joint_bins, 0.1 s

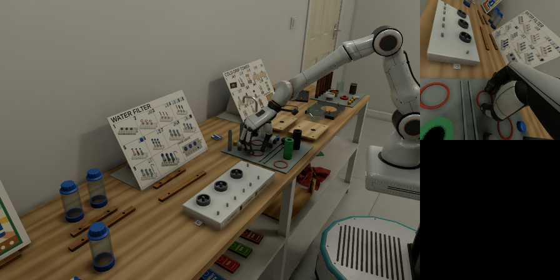R joints -8 20 108 38 29 -75, 654 173 810, 1 0 -100, 78 62 0, 37, tips 21 35 176, 33 91 177, 9 95 178, -14 57 86, -30 57 78. Torso joints 386. Base. Camera 322 1490 1517, 35 -83 -44, -92 -39 0

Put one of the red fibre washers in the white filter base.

128 127 128 126 129 130 41 128 128 128 128 128 128 128 128 128 128 128 127 128 128 127 128 128 128 128
